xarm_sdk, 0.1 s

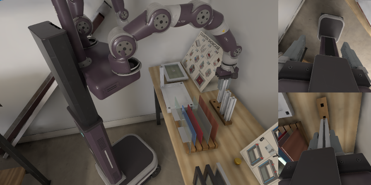R 509 -415 181, 0 -1 -100, 84 -54 0, 28. L 288 132 323, 0 0 -100, 0 -100 0, 94. Base. Camera -269 -742 813, 43 64 -64, 76 -63 -12
right.set_servo_cartesian([509.0, -415.0, 180.6, -180.0, 0.4, 57.5])
right.set_gripper_position(250)
left.set_servo_cartesian([288.4, 131.8, 322.9, -179.9, 0.1, 0.0])
left.set_gripper_position(850)
base.move(0.0, 0.0, 0.0)

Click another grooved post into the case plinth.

right.set_servo_cartesian([509.5, -415.4, 188.6, -179.8, 0.4, 57.5])
right.set_gripper_position(160)
left.set_servo_cartesian([288.5, 131.7, 322.9, -179.9, 0.1, 0.0])
